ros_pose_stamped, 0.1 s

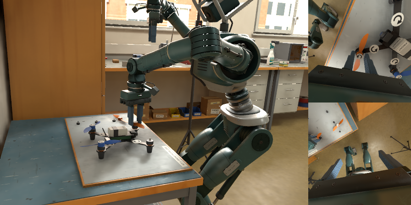R 338 -100 1101, 0 0 -100, 0 -100 0, 110. L 426 232 805, 1 -1 -100, 84 54 0, 28. Base. Camera 488 1232 1138, -13 -96 -25, -99 12 5
right_pose: {position: {x: 0.3377, y: -0.1002, z: 1.1012}, orientation: {x: -1.000, y: 0.000, z: 0.000, w: 0.001}}
right_gripper: {position: 0.1100}
left_pose: {position: {x: 0.4264, y: 0.2319, z: 0.8050}, orientation: {x: 0.478, y: 0.878, z: -0.001, w: 0.005}}
left_gripper: {position: 0.0279}
base: {forward: 0.0000, left: 0.0000, turn_left: 0.000}

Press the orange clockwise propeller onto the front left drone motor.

right_pose: {position: {x: 0.3377, y: -0.1001, z: 1.1012}, orientation: {x: -1.000, y: 0.000, z: 0.000, w: 0.001}}
left_pose: {position: {x: 0.4268, y: 0.2314, z: 0.8175}, orientation: {x: 0.478, y: 0.878, z: -0.001, w: 0.005}}
base: {forward: 0.0002, left: -0.0001, turn_left: 0.000}
